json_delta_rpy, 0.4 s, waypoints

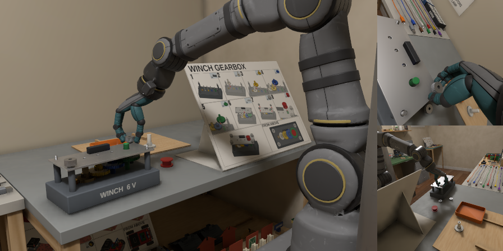R 508 93 99, -2 -1 -100, 93 38 -2, 22, tips 14 23 104, 20 58 105, 6 58 104. Base. Camera -160 508 290, 73 -65 -20, -67 -75 -1

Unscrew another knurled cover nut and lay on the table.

{"arm": {"position": {"x": 1.5, "y": 1.3, "z": 2.0}, "rotation": {"roll": 0.4, "pitch": -0.8, "yaw": -49.5}, "grip": 0.32, "thumb": {"thumb_x": -1.0, "thumb_y": -3.4, "thumb_z": 0.0}, "index": {"index_x": 0.0, "index_y": 0.2, "index_z": 1.0}, "middle": {"middle_x": 0.0, "middle_y": 0.2, "middle_z": 0.1}}}
